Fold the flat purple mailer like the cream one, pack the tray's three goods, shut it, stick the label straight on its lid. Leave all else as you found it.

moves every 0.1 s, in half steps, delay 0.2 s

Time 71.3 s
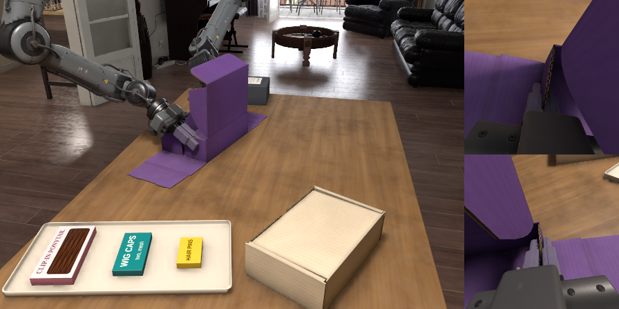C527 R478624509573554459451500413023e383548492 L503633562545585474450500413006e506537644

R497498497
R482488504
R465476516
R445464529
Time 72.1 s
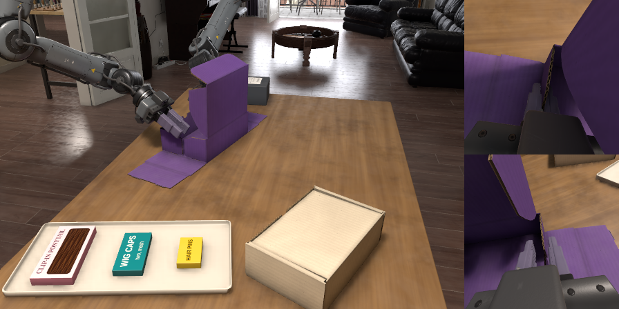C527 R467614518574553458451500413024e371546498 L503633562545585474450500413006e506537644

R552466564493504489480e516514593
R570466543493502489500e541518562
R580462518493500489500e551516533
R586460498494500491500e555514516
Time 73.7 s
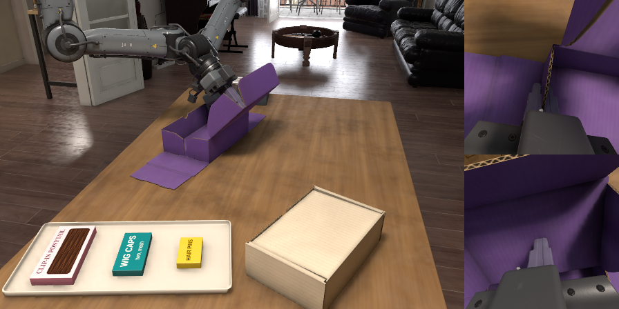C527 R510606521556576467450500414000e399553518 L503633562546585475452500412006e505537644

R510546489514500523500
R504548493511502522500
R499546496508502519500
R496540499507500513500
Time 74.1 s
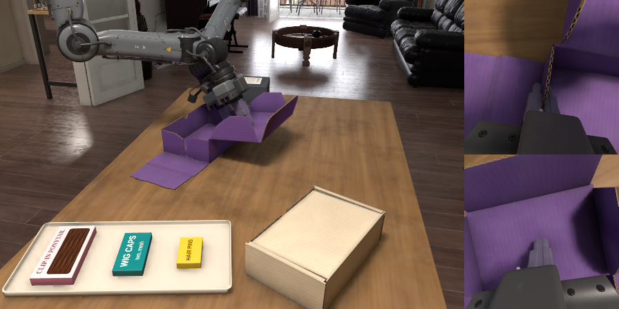C527 R513615520542588476450500414000e406553520 L503633562546585475451500413006e505537644

R494528499504500507500
R492494502500500502500
R486460503497500497500
R465440510496500493500
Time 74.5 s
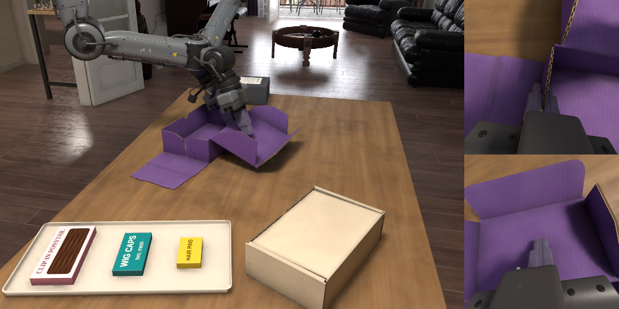C527 R513619520536591479449500414000e408553521 L503633562546585475451500413006e505537644

R439438520497500495500
R414456526
R399478526500500502500
R390492520503500505500e436494472 L497512505
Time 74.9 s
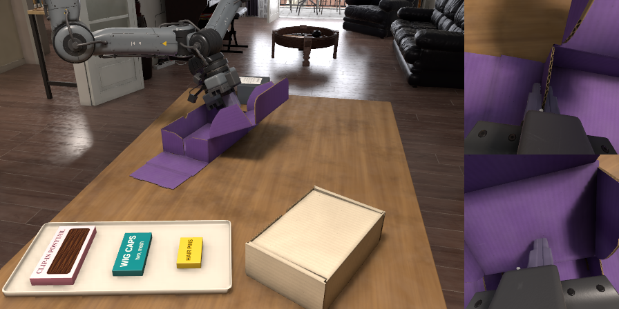C527 R501607523540589477450500414000e400553514 L503633562546585474451500413006e505537644

R391496507504500509500e435490470
R396504477508500515500e432486463
R404514449511500520500
R412516430511502522500
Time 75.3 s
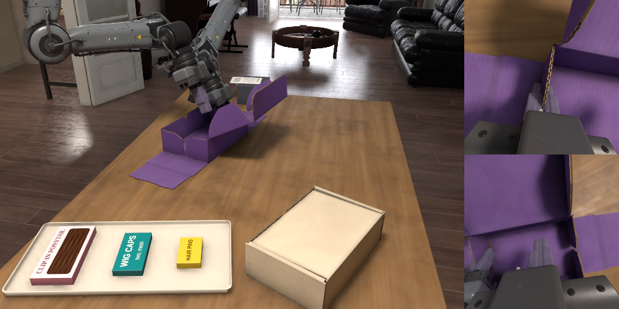C527 R478606524534592480450500414000e385551507 L503633562545585474451500413006e505537644

R420516429513502522500
R427522425513500520500e407468577
R430530420511500520500
R443542413508500517500
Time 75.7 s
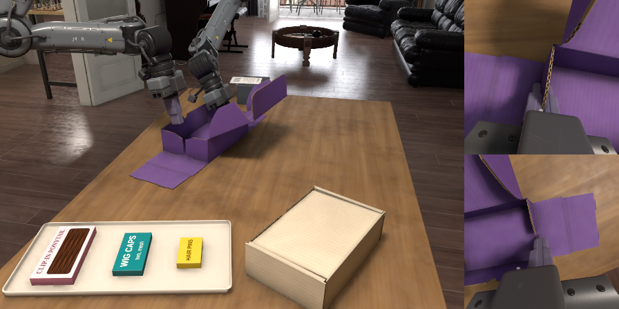C527 R461610508518598490449500414000e365545512 L503633562546585474451500413006e506537644

R452552411508500515500
R457556412508500515500
R463552414505500513500
R471542429505500511500
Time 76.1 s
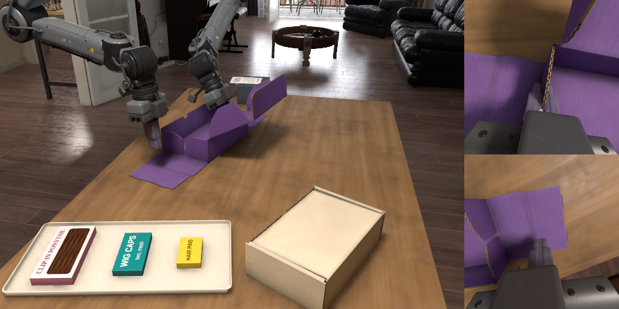C527 R449620489506600497449500414000e371545537 L503633562545585475451500413006e505537644

R477532446504500507500
R487518470501500504500
hold
hold
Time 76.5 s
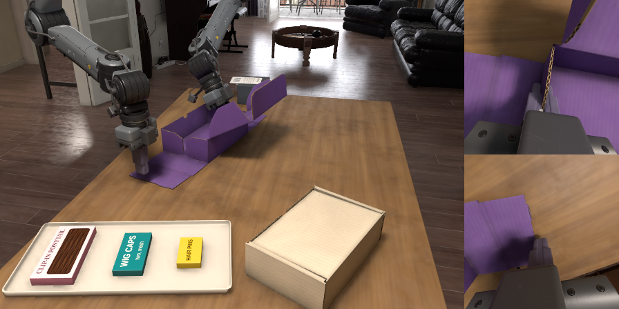C527 R445628478501600500450500414000e380548537 L503633562546585474451500413006e506537644

hold
R506504499500498500500 L497512503495500505500
R512508499 L497512503490500509500
R511510504500498500500 L497512503488500509500
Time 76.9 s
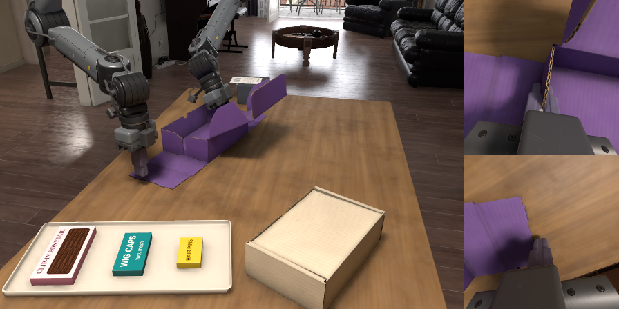C527 R445628478500600500450500413000e380548536 L503633562545585473451498413006e505537645

R506506507 L497512503488500509500
R508488515 L497512503491500506500
R511468520
R509460522 L497512503506500499500
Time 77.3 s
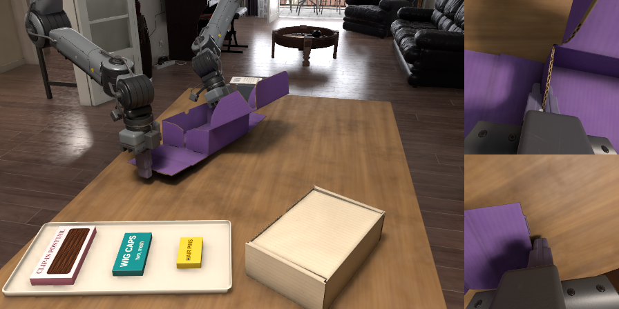C527 R448628480500600500451500413000e380548535 L503633562541585466452488413006e505536649

R513460528 L496512501511502495500
R519458537 L496512501513502495500
R525454544502500500521 L496512501511502495500
R529450555 L496512501507500496500
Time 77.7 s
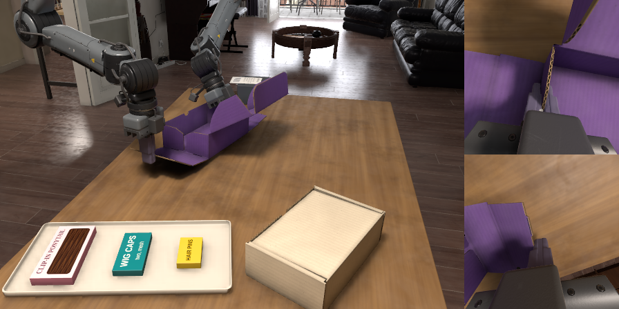C527 R450619484500600499451499413000e374548531 L503633562544585472451497413006e505537646

R535448560500500500540
R541454560497500495540
R546462557495500489540
R549476550491500479540
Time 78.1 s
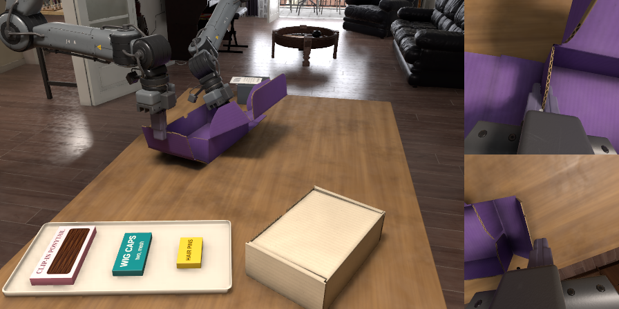C527 R458608496501600498451499413010e370547518 L503633562546585475452500412006e505538644

R548488540485500471540
R538496532484500467540
R529500528484500467540
R524506525484500467500e543476375
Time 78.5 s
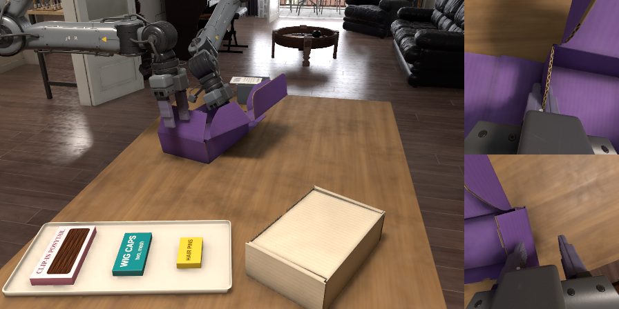C527 R468604505520597488451499413068e369545499 L503633562546585475452500412006e505538644

R520510516482500467500e556486413
R516516517484500467500e542500470
R514520515485500471500
R509524512490500482500
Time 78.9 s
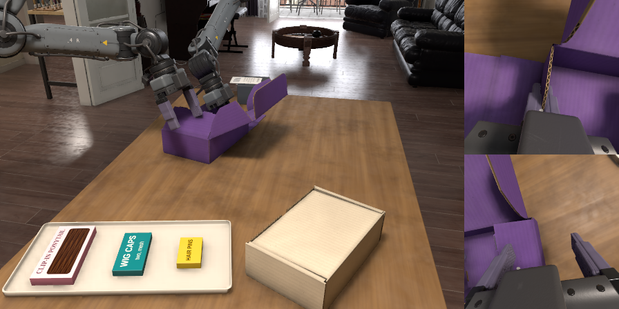C527 R473606509543587475451500413093e378542479 L503633562546585475452500412006e505538644

R507528511
R504530507
R501530506
R500534502
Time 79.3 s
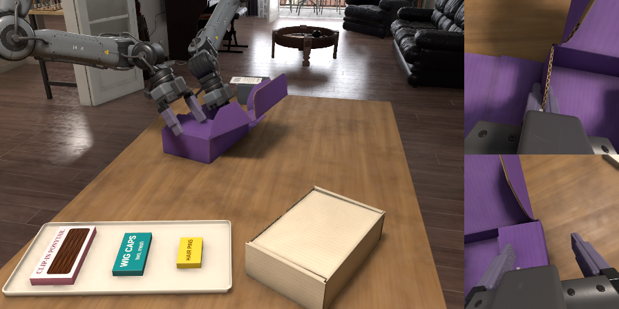C527 R474612511550581471451500413094e380544483 L503633562546585475452500412006e505538644

R498538499500498500497
R495540497
R495542495500500502485
R495542497e507504504
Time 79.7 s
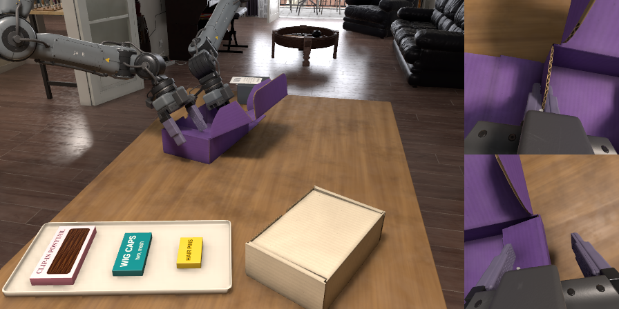C527 R474620511551581472451500413093e379545484 L503633562546585475452500412006e505538644

R495540495499500502483e509504504
R498534499
R498528500500500500485
R498516499
